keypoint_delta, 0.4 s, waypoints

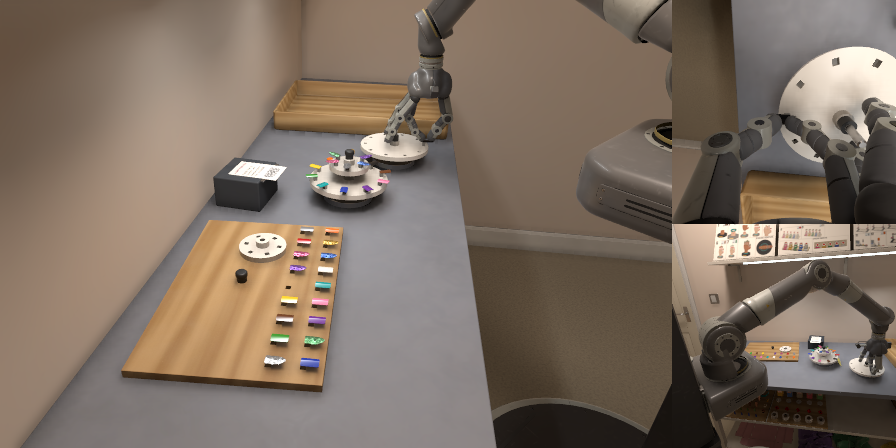R 252 493 1348, 4 100 0, -100 4 8, 3, tips 0 -15 176, 30 101 174, 0 11 178, -30 101 173. Base. Camera 580, 1 50 87, 100 -2 0

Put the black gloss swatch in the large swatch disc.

R500500505496501503505501500t500506498i500500500m500492497r500500500 B500500500
